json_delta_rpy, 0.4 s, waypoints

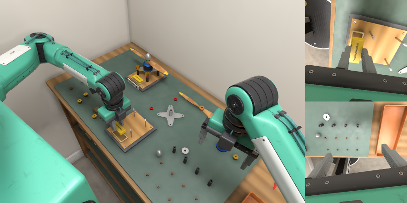R 445 -290 267, 0 0 -100, 1 -100 0, 110. L 413 87 99, -1 0 -100, 99 -15 -1, 25. Base. Camera 109 -305 769, 54 40 -74, 61 -79 1

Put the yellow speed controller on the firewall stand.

{"right": {"position": {"x": -0.4, "y": 0.9, "z": 0.3}}, "left": {"position": {"x": -2.2, "y": -1.5, "z": -19.8}, "rotation": {"roll": 0.1, "pitch": 0.0, "yaw": -2.0}, "grip": 0.00}, "base": {"forward": 0.0, "left": -0.1, "turn_left": 0.0}}
